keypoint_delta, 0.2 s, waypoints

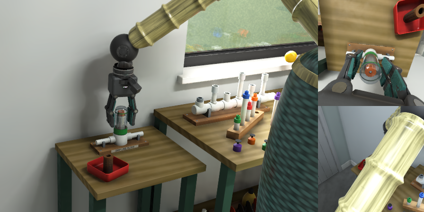R -83 550 1275, -1 100 0, -93 -1 -37, 54. Camera 646, 3 36 93, 100 -7 0

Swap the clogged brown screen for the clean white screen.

R499501500486499523516499476
